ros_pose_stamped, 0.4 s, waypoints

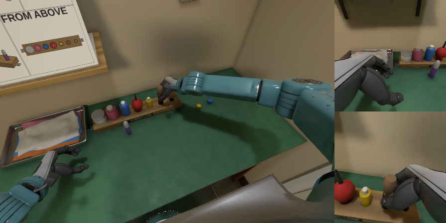R 603 -166 843, 14 51 -85, 97 -24 1, 18, tips 15 30 125, 22 63 126, 5 64 125. L 408 179 862, 23 -57 -79, -93 -38 0, 52, tips 15 -14 124, 21 -81 126, 4 -80 125. Base. Head -20 53. Camera 134 -26 1365, 57 -21 -80, -34 -94 0
right_pose: {position: {x: 0.6033, y: -0.1658, z: 0.8429}, orientation: {x: -0.757, y: -0.592, z: -0.221, w: 0.167}}
right_gripper: {position: 0.0183}
right_thumb: {thumb_x: 0.0152, thumb_y: 0.0299, thumb_z: 0.1245}
right_index: {index_x: 0.0215, index_y: 0.0627, index_z: 0.1255}
right_middle: {middle_x: 0.0047, middle_y: 0.0637, middle_z: 0.1252}
left_pose: {position: {x: 0.4081, y: 0.1792, z: 0.8622}, orientation: {x: 0.784, y: -0.528, z: 0.270, w: 0.183}}
left_gripper: {position: 0.0519}
left_thumb: {thumb_x: 0.0153, thumb_y: -0.0135, thumb_z: 0.1244}
left_index: {index_x: 0.0215, index_y: -0.0807, index_z: 0.1257}
left_middle: {middle_x: 0.0042, middle_y: -0.0802, middle_z: 0.1253}
base: {forward: 0.0000, left: 0.0000, turn_left: 0.000}
head: {pan: -0.351, tilt: 0.920}

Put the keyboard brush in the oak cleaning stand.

right_pose: {position: {x: 0.6032, y: -0.1660, z: 0.8345}, orientation: {x: -0.757, y: -0.592, z: -0.221, w: 0.166}}
right_gripper: {position: 0.0030}
right_thumb: {thumb_x: 0.0154, thumb_y: 0.0413, thumb_z: 0.1214}
right_index: {index_x: 0.0203, index_y: 0.0544, index_z: 0.1227}
right_middle: {middle_x: 0.0043, middle_y: 0.0594, middle_z: 0.1236}
left_pose: {position: {x: 0.4081, y: 0.1794, z: 0.8621}, orientation: {x: 0.784, y: -0.528, z: 0.270, w: 0.184}}
left_thumb: {thumb_x: 0.0149, thumb_y: -0.0132, thumb_z: 0.1244}
left_index: {index_x: 0.0214, index_y: -0.0808, index_z: 0.1257}
left_middle: {middle_x: 0.0043, middle_y: -0.0799, middle_z: 0.1252}
base: {forward: 0.0000, left: -0.0001, turn_left: 0.000}
